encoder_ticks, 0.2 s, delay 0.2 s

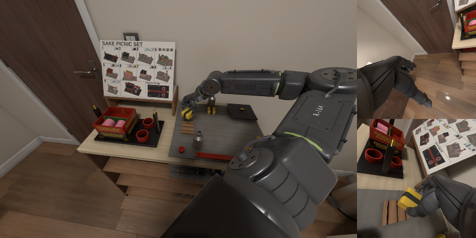R joints 31 105 -39 118 91 -43 20, 430 -412 948, -2 8 -100, 100 7 -2, 27, tips 13 12 105, 13 66 105, 5 38 53, -8 35 47, -18 35 43. L joints 8 117 19 114 107 -70 33, 429 342 1163, 0 0 -100, -100 0 0, 81, tips 13 10 103, 18 -89 104, 3 -90 105, -11 -90 102, -24 -88 86. Torso joints 654. Base. Head -42 43. Camera 113 -56 1330, 54 -50 -68, -67 -74 0
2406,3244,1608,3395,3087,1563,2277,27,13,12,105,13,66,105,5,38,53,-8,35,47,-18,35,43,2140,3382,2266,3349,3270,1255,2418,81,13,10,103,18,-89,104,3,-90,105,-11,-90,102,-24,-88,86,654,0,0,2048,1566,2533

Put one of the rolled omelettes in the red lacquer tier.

2574,2823,1683,3322,2725,1134,2552,12,14,23,104,14,55,104,5,38,53,-8,34,48,-18,35,43,2142,3378,2263,3351,3268,1255,2418,81,13,10,103,18,-89,104,3,-90,105,-11,-90,102,-24,-88,86,655,0,0,2048,1567,2533
